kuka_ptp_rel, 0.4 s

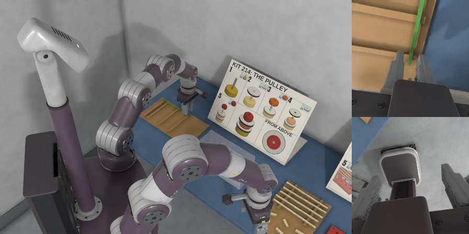R joints -3 21 0 112 0 46 3, 427 -168 233, 0 0 -100, 0 -100 0, 94. L joints 46 55 21 59 -1 46 79, 412 556 46, -1 0 -100, 82 57 -1, 22. Torso joints 712. Base. Camera 60 -737 1319, 16 69 -70, 97 -23 0

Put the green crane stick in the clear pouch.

L: PTP_REL {A1 0.04, A2 2.00, A3 0.22, A4 -1.09, A5 -0.01, A6 -1.15, A7 -0.02}
